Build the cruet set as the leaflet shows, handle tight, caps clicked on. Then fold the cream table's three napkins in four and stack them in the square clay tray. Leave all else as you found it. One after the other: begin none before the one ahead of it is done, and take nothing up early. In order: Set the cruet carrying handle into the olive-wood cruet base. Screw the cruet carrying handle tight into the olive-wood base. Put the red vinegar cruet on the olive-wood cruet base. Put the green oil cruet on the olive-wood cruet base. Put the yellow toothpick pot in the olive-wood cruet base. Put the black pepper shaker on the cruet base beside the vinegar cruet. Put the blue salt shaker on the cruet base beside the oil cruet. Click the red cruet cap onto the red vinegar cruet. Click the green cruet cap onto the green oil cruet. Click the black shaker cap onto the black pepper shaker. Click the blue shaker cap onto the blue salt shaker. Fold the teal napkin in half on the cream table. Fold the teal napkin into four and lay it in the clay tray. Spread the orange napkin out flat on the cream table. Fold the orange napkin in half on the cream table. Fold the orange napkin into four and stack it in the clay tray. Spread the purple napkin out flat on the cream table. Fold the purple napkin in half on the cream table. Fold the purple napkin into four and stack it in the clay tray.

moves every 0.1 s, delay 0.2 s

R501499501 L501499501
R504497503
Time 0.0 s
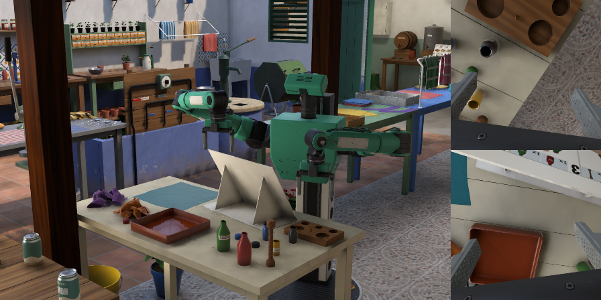C514 R495652851500600499592499461110e454612934 L587677771499600500592501461110e673635807

R510493507500502500500
R518488513500503500500
R526483518500504500500
R530480521501505500500
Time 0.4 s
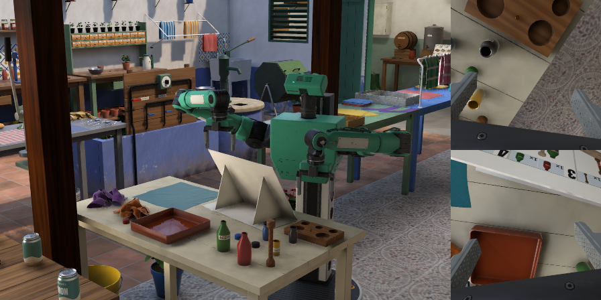C514 R497651853500600499591499459110e454612934 L587677771499600500592500461110e673635807

R532479522501505500500e509483503
R533479523501505499500e511482503
R534478523501505499500e511482503
R533478523501506499500
